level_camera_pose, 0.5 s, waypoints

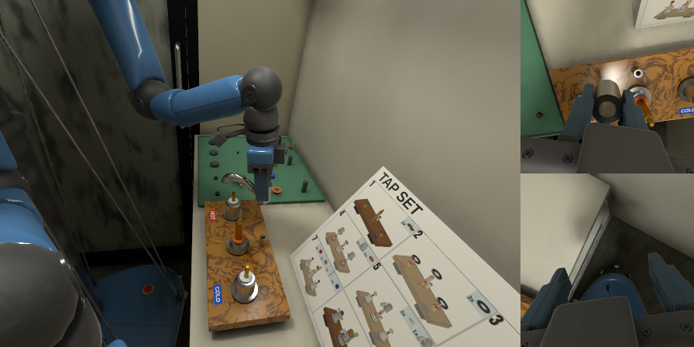R -90 379 42, 19 97 -16, -66 0 -75, 94. L 47 350 459, 14 99 -1, -14 0 -99, 32. Base. Camera 511, 6 56 83, 99 -11 0
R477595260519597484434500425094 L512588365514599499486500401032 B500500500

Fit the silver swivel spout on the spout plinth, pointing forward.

L500585348512599503523500403023
